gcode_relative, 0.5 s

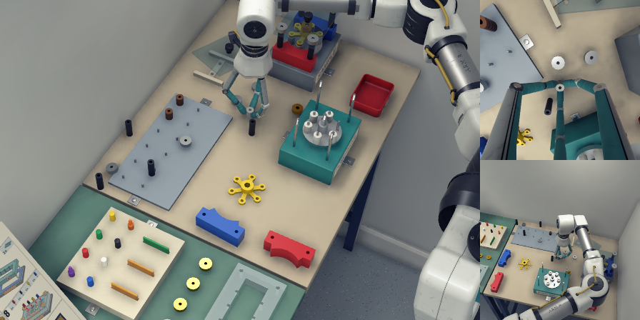R 621 -298 14, 0 0 -100, -82 -57 0, 12, tips 0 -13 198, 11 6 199, -10 7 199. Base. Camera 48 793 1439, 29 -53 -80, -85 -52 4

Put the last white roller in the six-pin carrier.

G91 G1 X-0.7 Y-0.1 Z47.6 A0.1 B0.1 C-6.9 S0.0
M100 (thumb) 0.0 -1.0 0.7
M100 (index) 0.1 0.5 0.5
M100 (middle) -0.3 -0.9 -0.3
